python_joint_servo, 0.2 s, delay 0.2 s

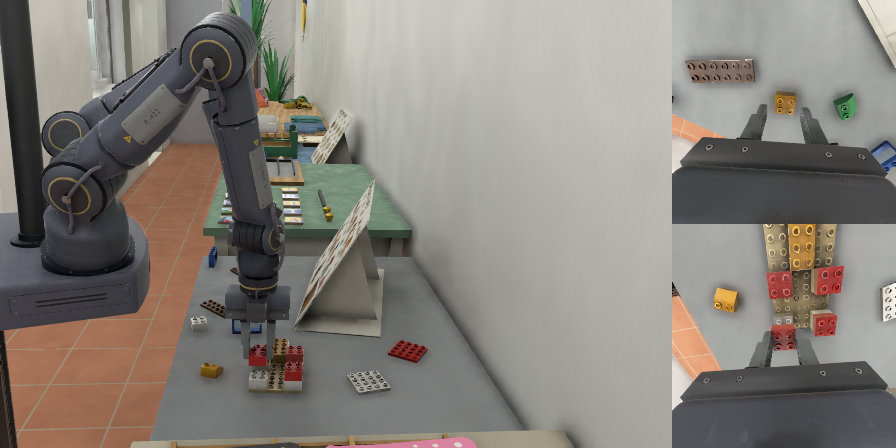R joints 28 38 -2 125 -68 17 -32, 324 -333 75, 1 0 -100, 92 -39 1, 30. L joints -19 61 -15 105 -21 20 40, 434 112 52, 0 0 -100, 16 -99 0, 46. Torso joints 589. Base. Camera 16 -1290 619, 41 87 -29, 91 -41 4
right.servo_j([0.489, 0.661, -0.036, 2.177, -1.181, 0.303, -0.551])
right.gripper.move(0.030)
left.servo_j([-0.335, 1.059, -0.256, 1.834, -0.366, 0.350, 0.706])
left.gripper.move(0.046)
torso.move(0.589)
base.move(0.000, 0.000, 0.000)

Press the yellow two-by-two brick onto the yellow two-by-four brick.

right.servo_j([0.451, 0.716, -0.098, 2.161, -1.240, 0.251, -0.474])
right.gripper.move(0.000)
